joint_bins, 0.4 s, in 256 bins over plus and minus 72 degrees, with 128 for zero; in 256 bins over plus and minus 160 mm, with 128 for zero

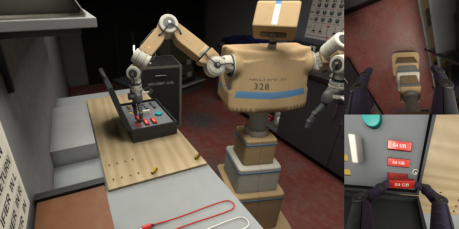R joints 25 137 -79 104 -36 31 60, 41 -666 124, 1 0 -100, 95 32 1, 52, tips 0 -34 146, 0 35 146. L joints 132 -6 -119 76 -67 48 -99, 405 59 228, 0 0 -100, 0 -100 0, 126, tips 0 75 146, 0 -74 147. Torso joints 511. Base. Camera 1158 -625 686, -89 10 -45, 12 99 -1

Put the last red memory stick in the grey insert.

131 126 123 128 129 125 130 75 128 128 128 128 128 128 128 128 128 128 128 128 128 255 128 128 128 128 128 128 128 128 128 128
